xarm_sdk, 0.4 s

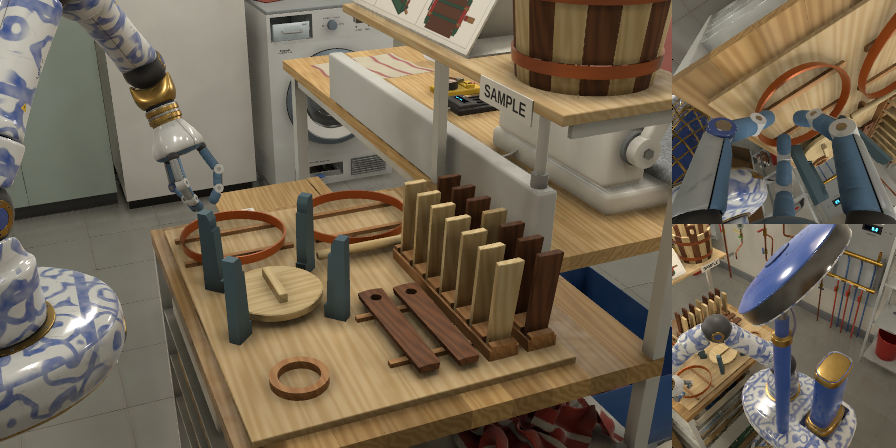R 408 286 966, 23 -40 -89, 49 -74 46, 26, tips 0 -21 146, 18 11 146, -18 11 146. Base. Camera 171 -1031 1565, 31 84 -44, 93 -36 -2
arm.set_servo_cartesian([407.6, 286.3, 966.1, 152.5, 1.5, 32.6])
arm.set_gripper_position(153)
arm.move_thumb(0.0, -20.8, 146.4)
arm.move_index(17.6, 10.6, 146.4)
arm.move_middle(-18.3, 10.5, 146.2)
base.move(0.0, 0.0, 0.0)

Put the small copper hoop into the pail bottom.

arm.set_servo_cartesian([403.6, 296.4, 953.7, 150.6, 0.2, 30.1])
arm.set_gripper_position(155)
arm.move_index(17.5, 10.2, 145.9)
arm.move_middle(-18.4, 10.5, 146.2)
base.move(0.0, 0.1, 0.0)
